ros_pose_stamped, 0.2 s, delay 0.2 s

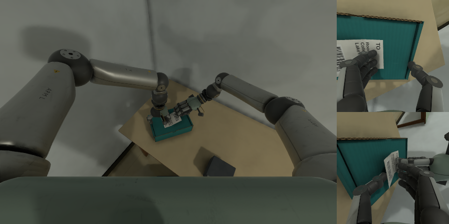R 531 -63 125, -26 77 -59, -18 56 81, 24, tips 0 -22 145, 23 20 146, 0 20 147, -23 20 147. L 500 59 102, 0 8 -100, -31 95 8, 71, tips 0 45 145, 23 -44 147, 0 -44 147, -23 -44 147. Base. Head 0 57. Camera 124 0 776, 54 0 -84, 0 -100 0
right_pose: {position: {x: 0.5313, y: -0.0628, z: 0.1246}, orientation: {x: 0.143, y: -0.879, z: -0.449, w: 0.074}}
right_gripper: {position: 0.0237}
right_thumb: {thumb_x: 0.0000, thumb_y: -0.0218, thumb_z: 0.1453}
right_index: {index_x: 0.0230, index_y: 0.0200, index_z: 0.1464}
right_middle: {middle_x: 0.0000, middle_y: 0.0196, middle_z: 0.1466}
right_ring: {ring_x: -0.0230, ring_y: 0.0198, ring_z: 0.1467}
left_pose: {position: {x: 0.4998, y: 0.0594, z: 0.1016}, orientation: {x: -0.156, y: 0.987, z: 0.040, w: 0.008}}
left_gripper: {position: 0.0709}
left_thumb: {thumb_x: 0.0000, thumb_y: 0.0447, thumb_z: 0.1451}
left_index: {index_x: 0.0230, index_y: -0.0439, index_z: 0.1468}
left_middle: {middle_x: 0.0000, middle_y: -0.0439, middle_z: 0.1468}
left_ring: {ring_x: -0.0230, ring_y: -0.0438, ring_z: 0.1468}
base: {forward: 0.0000, left: 0.0000, turn_left: 0.000}
head: {pan: 0.000, tilt: 0.995}

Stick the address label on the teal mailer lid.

right_pose: {position: {x: 0.5327, y: -0.0646, z: 0.1246}, orientation: {x: 0.142, y: -0.879, z: -0.449, w: 0.074}}
right_gripper: {position: 0.0235}
right_thumb: {thumb_x: 0.0000, thumb_y: -0.0215, thumb_z: 0.1450}
right_index: {index_x: 0.0230, index_y: 0.0201, index_z: 0.1464}
right_middle: {middle_x: 0.0000, middle_y: 0.0190, middle_z: 0.1466}
right_ring: {ring_x: -0.0230, ring_y: 0.0194, ring_z: 0.1469}
left_pose: {position: {x: 0.4992, y: 0.0602, z: 0.0948}, orientation: {x: -0.157, y: 0.986, z: 0.052, w: 0.005}}
left_gripper: {position: 0.0737}
left_thumb: {thumb_x: 0.0000, thumb_y: 0.0452, thumb_z: 0.1451}
left_index: {index_x: 0.0230, index_y: -0.0455, index_z: 0.1475}
left_middle: {middle_x: 0.0000, middle_y: -0.0469, middle_z: 0.1468}
left_ring: {ring_x: -0.0230, ring_y: -0.0460, ring_z: 0.1475}
base: {forward: 0.0001, left: -0.0001, turn_left: 0.000}
